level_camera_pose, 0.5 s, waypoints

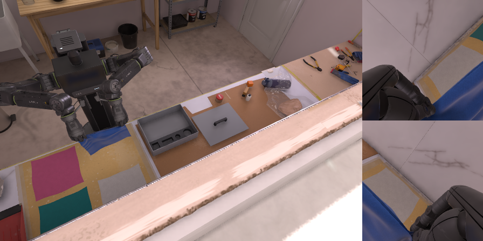R -408 946 521, 3 100 2, 50 0 -86, 0, tips 11 36 103, 18 42 105, 2 43 106, -11 38 102, -23 40 91. L -251 944 603, -3 100 -1, -41 0 91, 0, tips 13 -42 103, 18 -40 105, 3 -40 104, -11 -38 102, -24 -40 92. Base. Camera 1248, 6 83 56, 100 -7 0
R398736380503600502550500414000t500500500i500500500m500500500r500500500l500500500 L437736401497600499459500591000t500500500i500500500m500500500r500500500l500500500 B500500500

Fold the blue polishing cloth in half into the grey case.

R399736381503600501550500413000t508535475i497477487m502487492 L438736401497600499459500591000t506467476i497521488m501510494 B500591500
